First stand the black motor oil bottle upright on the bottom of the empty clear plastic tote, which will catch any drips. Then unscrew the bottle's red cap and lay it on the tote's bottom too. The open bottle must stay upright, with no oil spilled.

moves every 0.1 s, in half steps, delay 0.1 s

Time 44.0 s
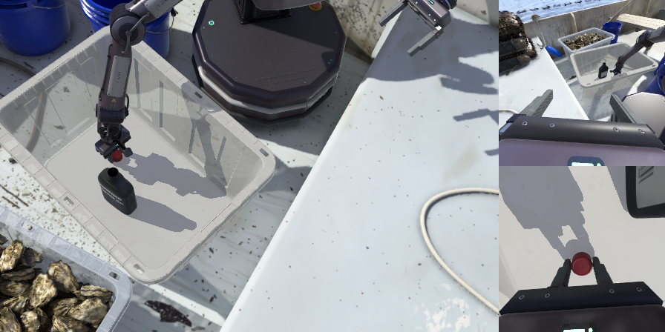C563 R432959489500600500432500426048e451823521 L621788492429551452453516587110e691783594

hold
hold
R500486500
R500468500
R498446500
R500428502
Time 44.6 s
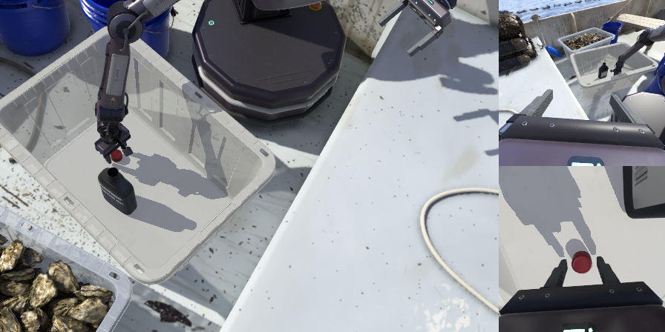C563 R432957489500600500432500426056e448820521 L620788492429551452453516587110e691783594

R500412502
R502402502
R502398502500504500500
R503396503500506500500
R508396507500508500500
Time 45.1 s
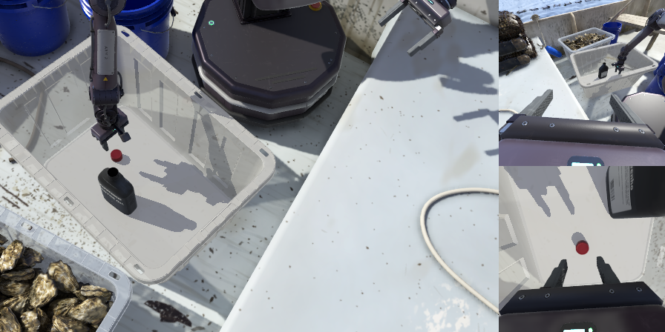C563 R432932490500600500432500427056e439796525 L620788492429551452453516587110e691783594

R510396510502512500500
R510396510502514498500
R508396510500514498500e503416534
R510398510500514500500e507420541
R511398512500514500500
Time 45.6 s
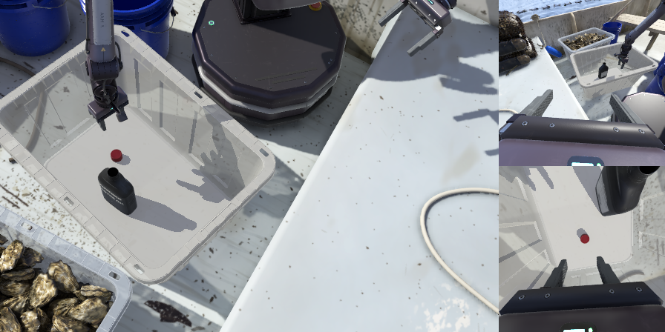C563 R434906491500600500425500434056e437770532 L620788492429551452453516587110e691783594

R508402510500512500500
R508410508500512500500
R508428508502510498500
R506446507502508498500
R503466503500504500500
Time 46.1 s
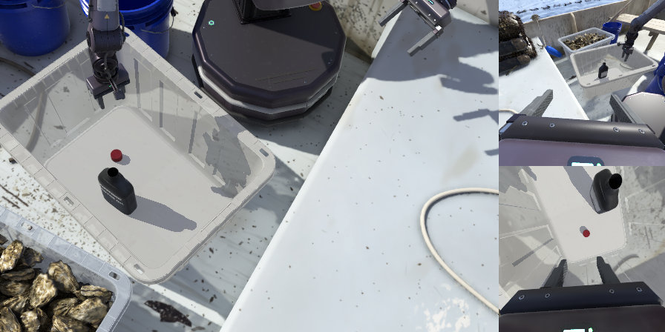C563 R437878494500600500417500444056e442751543 L621788492429551452453516587110e691783594

hold
hold
hold
hold
hold
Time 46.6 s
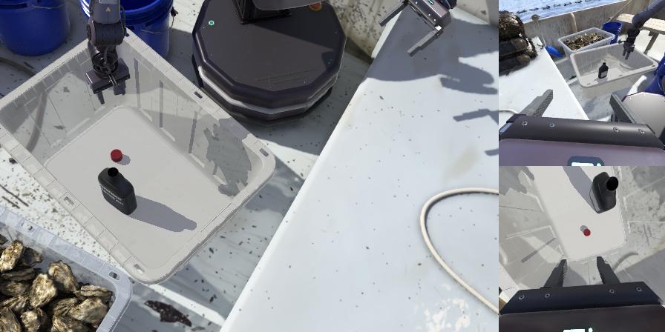C563 R437874495500600500416500446056e443748545 L620788492429551452453516587110e691783594

hold
hold
hold
hold
hold
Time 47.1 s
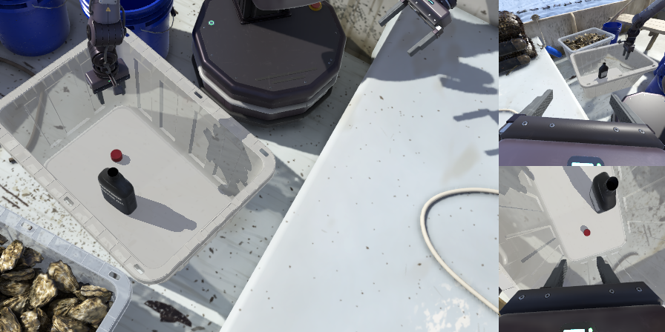C563 R437874495500600500416500446056e443748545 L621788492429551452453516587110e691783594

hold
hold
hold
hold
hold
